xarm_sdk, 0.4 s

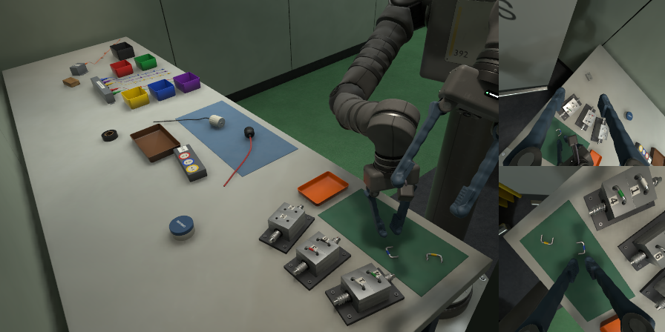R 578 52 52, 5 12 -99, 82 -56 -2, 14. L 719 168 320, 61 -6 -79, 34 -88 33, 70. Camera 1127 309 667, -48 -64 -59, -74 66 -11
right.set_servo_cartesian([577.6, 52.5, 52.4, -178.6, -7.4, 55.4])
right.set_gripper_position(97)
left.set_servo_cartesian([719.4, 168.0, 319.6, 157.0, -31.1, 33.4])
left.set_gripper_position(482)

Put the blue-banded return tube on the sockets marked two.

right.set_servo_cartesian([591.1, 61.5, 40.6, -176.9, -3.8, 54.9])
